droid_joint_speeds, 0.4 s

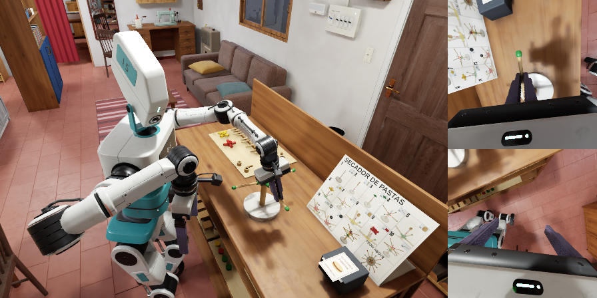R joints 0 116 31 122 -51 99 -137, 295 -327 290, 0 0 -100, 0 -100 0, 128. L joints 105 -2 -101 59 94 -82 -2, 590 -31 172, 28 4 -96, -85 -45 -27, 9. Torso joints 378. Base. Camera 449 -853 949, -8 82 -56, 99 11 1

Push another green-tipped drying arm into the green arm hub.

[0.00, 0.00, 0.00, 0.00, 0.00, 0.00, 0.00, 0.00, -0.01, 0.04, -0.01, 0.07, -0.02, 0.02, 0.03, 1.00, 0.000, 0.000, 0.000, 0.000]
